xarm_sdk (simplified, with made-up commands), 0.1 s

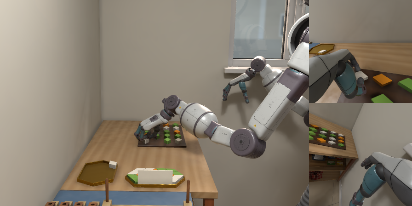R 528 -315 1003, 0 -1 -100, 100 0 0, 119, tips 21 -14 152, 30 130 154, 6 130 155. L 791 263 843, 34 -18 -92, -45 -90 1, 13, tips 24 -34 133, 26 -80 135, 9 -55 91. Base. Camera -196 1636 1384, 55 -81 -20, -83 -56 1
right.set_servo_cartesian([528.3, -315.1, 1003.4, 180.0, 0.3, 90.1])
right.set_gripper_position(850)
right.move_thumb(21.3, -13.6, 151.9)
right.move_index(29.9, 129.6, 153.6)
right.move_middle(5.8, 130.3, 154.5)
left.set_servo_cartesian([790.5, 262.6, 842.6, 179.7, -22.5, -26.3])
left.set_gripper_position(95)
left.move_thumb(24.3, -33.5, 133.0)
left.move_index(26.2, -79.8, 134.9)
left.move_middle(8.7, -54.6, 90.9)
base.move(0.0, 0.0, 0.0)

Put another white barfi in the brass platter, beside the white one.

right.set_servo_cartesian([528.0, -314.8, 1003.5, 180.0, 0.3, 90.1])
right.move_thumb(21.2, -13.5, 151.9)
left.set_servo_cartesian([790.6, 262.6, 848.6, 179.7, -22.5, -26.3])
left.set_gripper_position(0)
left.move_thumb(24.6, -40.7, 130.3)
left.move_index(27.0, -72.9, 132.0)
left.move_middle(8.7, -54.0, 87.3)
